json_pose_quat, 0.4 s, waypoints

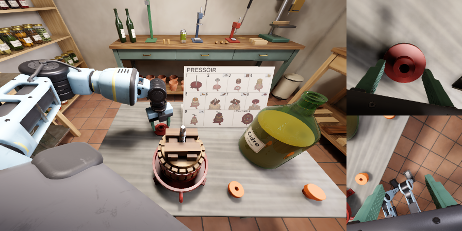R 379 -278 226, 0 0 -100, -35 -94 0, 71. L 507 281 34, 0 0 -100, 80 -60 0, 65. Base. Head 30 45. Camera 214 41 483, 61 35 -71, 50 -87 0
{"right": {"position": [0.379, -0.278, 0.226], "rotation": [0.002, -0.984, 0.178, 0.000], "gripper": 0.071}, "left": {"position": [0.507, 0.281, 0.034], "rotation": [0.002, -0.894, -0.448, 0.000], "gripper": 0.065}, "base": [0.000, 0.000, 0.000], "head": [0.525, 0.786]}

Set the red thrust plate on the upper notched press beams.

{"right": {"position": [0.378, -0.277, 0.225]}, "left": {"position": [0.507, 0.281, 0.022], "gripper": 0.023}}
